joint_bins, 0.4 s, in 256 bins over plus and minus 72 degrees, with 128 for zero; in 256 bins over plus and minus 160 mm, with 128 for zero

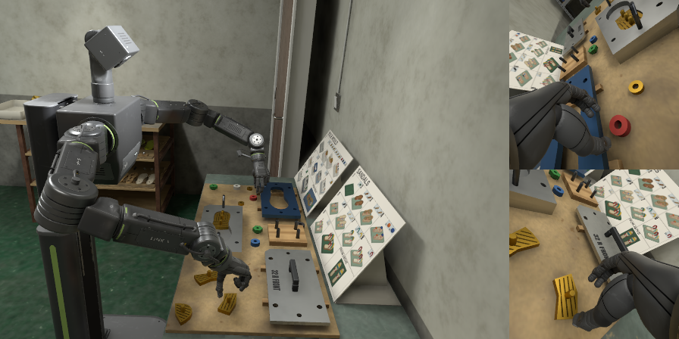R joints 88 80 -113 101 98 -32 -22, 478 -374 75, -2 -3 -100, 82 57 -3, 47, tips 13 4 105, 20 65 105, 5 64 105, -8 34 55, -18 33 50. L joints 81 52 -104 67 132 -55 -80, 563 298 64, 0 0 -100, -26 97 0, 38, tips 12 -14 104, 20 -65 105, 5 -65 105, -8 -34 55, -18 -33 50. Torso joints 748. Base. Camera 482 -1164 714, 4 93 -36, 100 -2 6

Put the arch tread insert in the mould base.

123 124 134 118 148 118 94 70 128 140 128 128 122 128 128 124 128 128 128 128 128 128 128 128 128 128 128 128 128 128 120 128 128 128 128 128 128 128 128 128 128 128 128 128 128 128 128 128 128 128
